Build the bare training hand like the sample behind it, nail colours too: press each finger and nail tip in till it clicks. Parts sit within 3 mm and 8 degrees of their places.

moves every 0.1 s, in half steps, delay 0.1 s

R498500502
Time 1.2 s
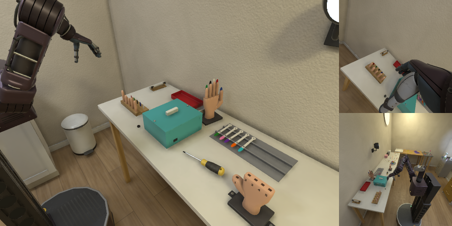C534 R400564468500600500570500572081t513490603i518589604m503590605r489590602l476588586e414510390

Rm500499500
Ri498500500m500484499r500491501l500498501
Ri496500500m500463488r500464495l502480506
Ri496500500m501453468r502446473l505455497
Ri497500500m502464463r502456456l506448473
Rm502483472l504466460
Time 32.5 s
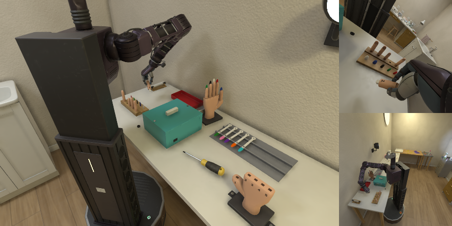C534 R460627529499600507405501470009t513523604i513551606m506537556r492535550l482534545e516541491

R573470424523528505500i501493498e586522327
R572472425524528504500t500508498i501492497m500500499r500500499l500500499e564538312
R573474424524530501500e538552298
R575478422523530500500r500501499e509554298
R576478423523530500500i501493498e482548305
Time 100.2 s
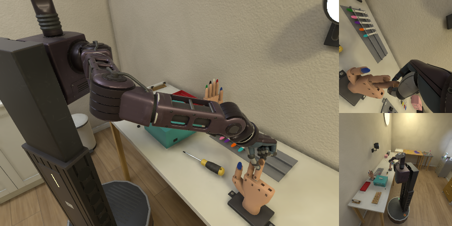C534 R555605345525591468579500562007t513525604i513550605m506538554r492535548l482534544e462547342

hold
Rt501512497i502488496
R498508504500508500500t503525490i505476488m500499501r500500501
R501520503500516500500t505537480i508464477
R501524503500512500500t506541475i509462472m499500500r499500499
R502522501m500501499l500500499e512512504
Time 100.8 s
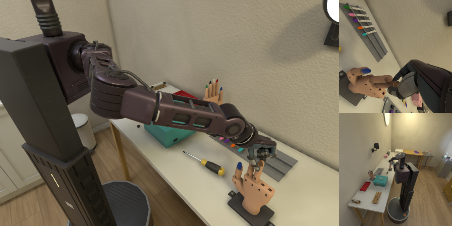C534 R555608345523591467583499556004t512527604i513549605m506537555r492535549l482534544e464544343

R501526498t507539476i509461472m500501498r500501498e508522502
R502530496t509537478r500501499l500501499e508522502
R502528496498500504500t509536478e502518501
Re502516501
R507524499
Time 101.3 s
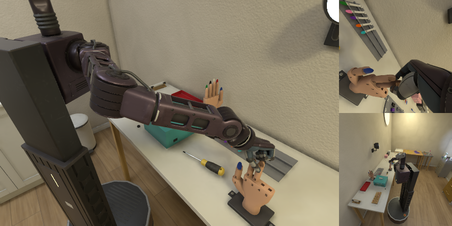C534 R554609344524591466583499555003t509530603i513552605m506538553r491536547l482535543e464547343

hold
R507522499
R506512501
R503500504
R503498504
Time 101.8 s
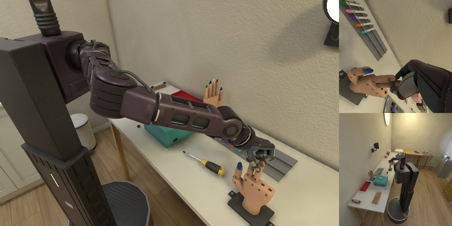C534 R554609344523591466583500555003t510529603i513552605m506538553r491536547l482535543e464546343

R502496505
hold
hold
Rt505530485i506467482
R502500505t502511496i502488496
R502494505t500499500i500501500
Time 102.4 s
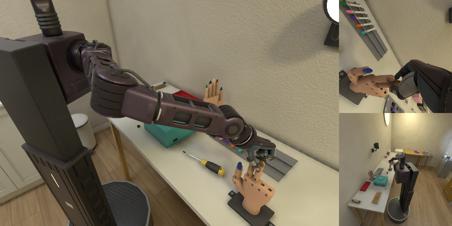C534 R555608344523591466583500555004t510527604i514551605m506538553r491536547l482535543e464545343

R500486504t500498499i499504500
R496472507500498500500t500497499i500506500
R487458516500492500500t501486500i500516500m500499504r500498502l501498502
R467458541500478500500t502485500i500512500m500500505r500499503l500499502
R447468565501462498500t502490501m500500505r500498506l500499504
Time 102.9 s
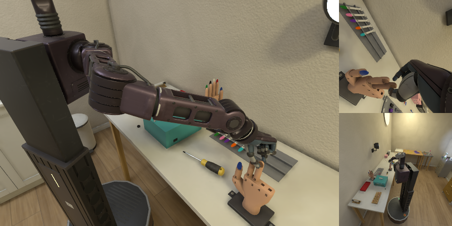C534 R553602347524591467581500559019t511518603i513562605m506537555r492535548l482534544e460541342

R434482580504450497500t501497501i499501500m500500505l500499503e445526480
R428492588504446497500m500499504r500500503l501498503e444540481
R426498592506442497500m500499504r500500502l501499503e452536488
R424502595508440498500t500501500r500500502e471474496
R427506593508440498500e493430505
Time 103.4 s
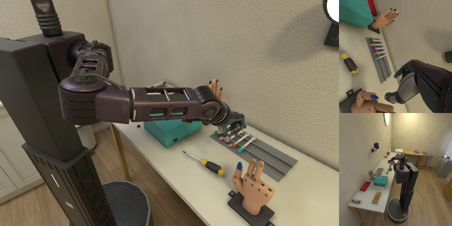C534 R534599371539591487541495591026t512512605i512566605m506536562r492534554l482533549e447543338

R427508590508442498500l500500501e502438508
R429510589510442499500e505488503
R430512587512442499500e504522497
R429514589511440501500e511538497
R428514591511440501500e521538500
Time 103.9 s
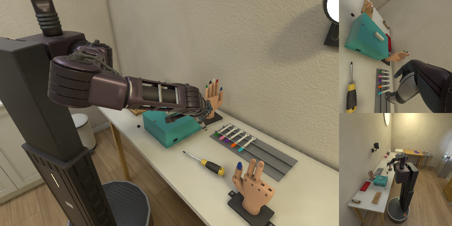C534 R518601392541590513495488599026t512513604i512566605m506536562r492534555l482533550e448539339

R430514592508442502500e530532503
R430516592507442504500
R431516590505444503500
R433516591504444502500
R433516591502446501500e573514528
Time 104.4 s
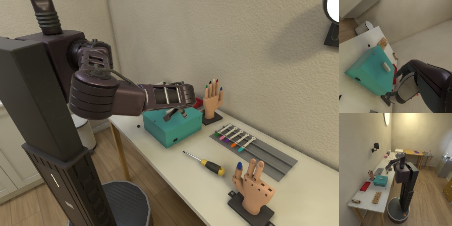C534 R499605416526589537446482582026t512513604i512566605m506536562r492534555l482533550e460544342

R430518592500446500500e586514542
R431516590498448499500e592508552
R433516591496448498500e601508566
R432518593496450495500e605512584
R432518593497450494500e603518596
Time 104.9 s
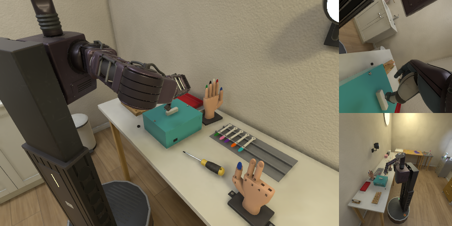C534 R479610442505590543412484544026t512513604i512566605m506536562r492534555l482533550e485547357

R432520593498452492500
R430520592498452492500
R430520592498452492500
R430520592499452490500
R428522591500450491500
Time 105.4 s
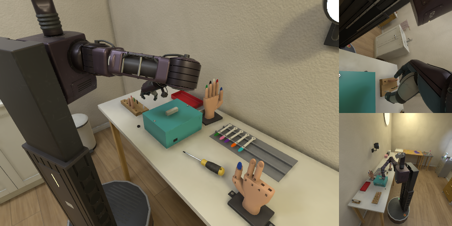C534 R462615464494591541401491506026t512513604i512566605m506536562r492534555l482533550e507554393

R429524589502452492500
R428524591502450492500e503526663
R431526590502450492500e485524660
R433526587503452495500e468524648
R436528581502454496500e456526633
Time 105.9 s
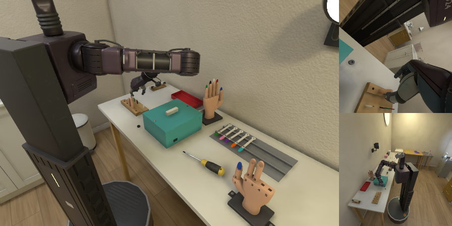C534 R444622488483592536408499461026t512513604i512566605m506536562r492534555l482533550e506562435

R446526566501462498500
R457526550503472499500
R477522526503484499500
R492516507
R498510499
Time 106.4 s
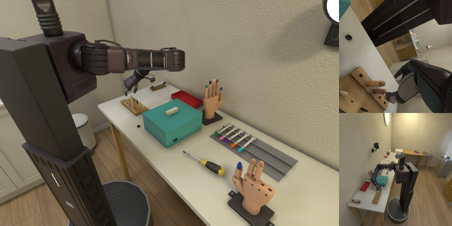C534 R434629501475591532421500438026t512513604i512566605m506536562r492534555l482533550e497567453

hold
R497500501500500500500
hold
hold
hold
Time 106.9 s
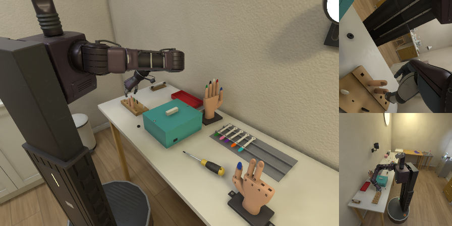C534 R434630501475591532421500438026t512513604i512566605m506536562r492534555l482533550e497567453

hold
R497500496
R497500494
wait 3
R498518499t500505500i500495500
R497536496
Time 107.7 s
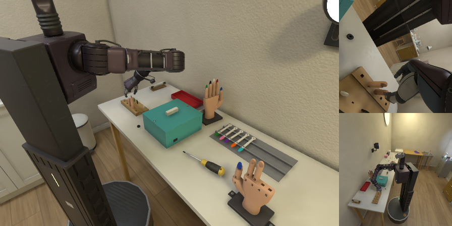C534 R434631500475591532421500438025t512513604i512565605m506536562r492534555l482533550e497568452

R497542496t500505500i500495500
R499538497t500504500i500495500
R498526499t500504500i500495500
R498516499t500504500i500495500
Rt500504500i500495500
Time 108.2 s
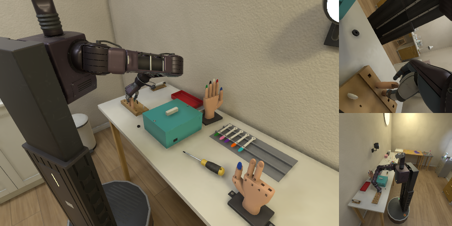C534 R434640500475591532421500438014t513520604i513557605m506536562r492534555l482533550e495573452

Rt500504500i500495500
Rt500504500i501494500
Rt500504500i501494500
Rt500504500i501494500
Rt500503499i500497499
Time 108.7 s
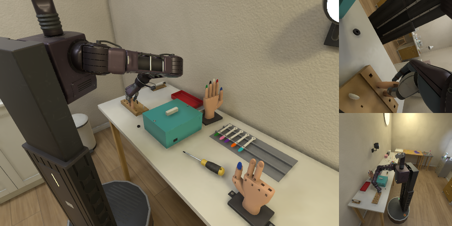C534 R434640500475591532421500438007t513524605i513551606m506536562r492534555l482533550e495573452

Rt501507498i501493497m500500498r500500498l500501499
R498492499t501508498i501493497m500500497l501500498
R498480499t501510498i502491498r500500497
R499462497i501492498m500500497l501500498
R506448494500504500500m500500497r500500498l500500498
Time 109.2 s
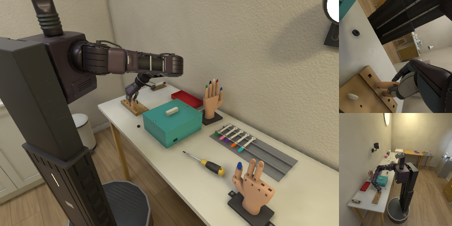C534 R434636499475591532421500438005t513525605i514550606m506536559r492534553l483533548e497571452

R528442477500518500500t501508498i501491497r500500498l500500498
R553442456500532500500m500500497r500500498l500500498
R568446441500538500500
R575450436500542500500m500500498r500501498
R575454436500544500500
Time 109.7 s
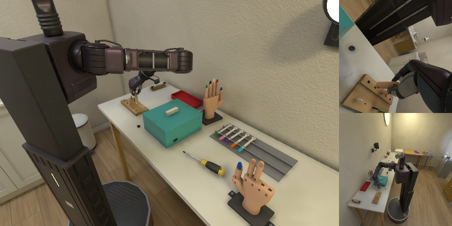C534 R447623490483591537409500458006t513525605i513550606m506537556r492534550l482533545e508560429

R573456435500544500500
R573458432498546499500m500501499r500501499l500501499
R574460431497546501500
R574462431499546502500
R573462428500546500500
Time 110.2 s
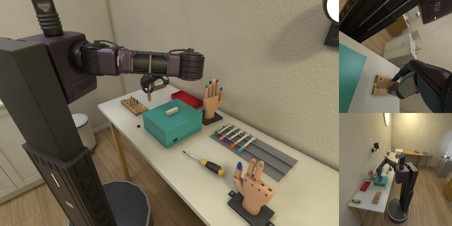C534 R467611472499591541400500499006t513525605i513550606m506538554r492535549l482534544e507553393

R571462427498546499500
R571462427498548499500e440486384
R572464425500548500500e432494391
R570466424500548500500e427496404
R568466423498548499500e425496416
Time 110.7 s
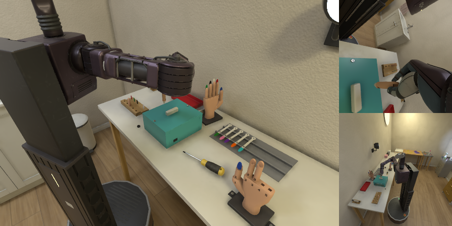C534 R487601452516591537409500541006t513525605i513550606m506538554r492535549l482534544e490549363

R568466423498548499500e426498431
R567468422500548500500
R568470421500548500500
R565470421498548499500
R564470419498548499500e445496468
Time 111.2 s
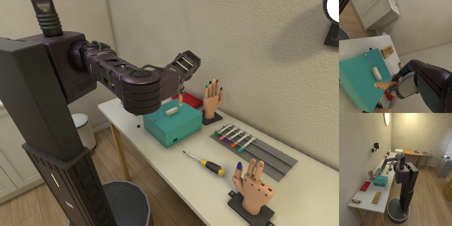C534 R506593430531591527436499576006t513525605i513550606m506538554r492535549l482534544e472547347

R562472418498548499500
R563472416498550499500
R561474417498550499500
R559474416500548500500e466488486
R557476415500548500500e473490490
